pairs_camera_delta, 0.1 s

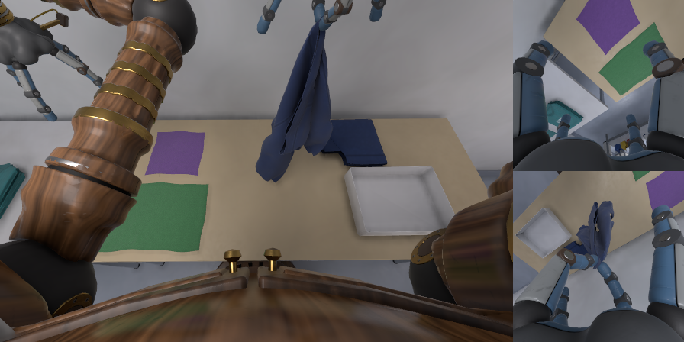R 132 -302 412, 0 47 88, -21 -87 46, 0, tips 0 -11 173, 122 0 175, 1 9 172, -116 0 177. L -566 -248 615, 0 47 88, 100 -3 1, 195, tips 0 110 179, 110 0 179, 0 -110 179, -110 0 179. Base. Camera 1704, 0 -46 -89

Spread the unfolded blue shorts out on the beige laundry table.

R: position x=+0 y=+0 z=-1 thumb thumb_x=+0 thumb_y=+18 thumb_z=-13 index index_x=+0 index_y=+0 index_z=-1 middle middle_x=-1 middle_y=-25 middle_z=-20 ring ring_x=+0 ring_y=+0 ring_z=+0 | L: position x=+0 y=+0 z=+0
